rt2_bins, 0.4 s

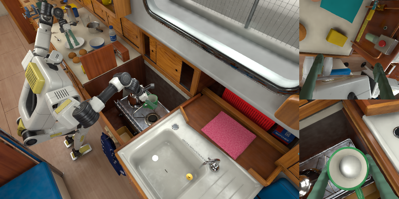R 647 -610 323, 48 -16 -87, -32 -95 0, 77. L 438 140 482, -6 -57 -82, 23 -80 55, 124. Camera 189 -1240 1337, 35 51 -79, 79 -61 -4

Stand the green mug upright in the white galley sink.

0 96 59 142 129 127 99 115 128 128 128 128 128 128 0
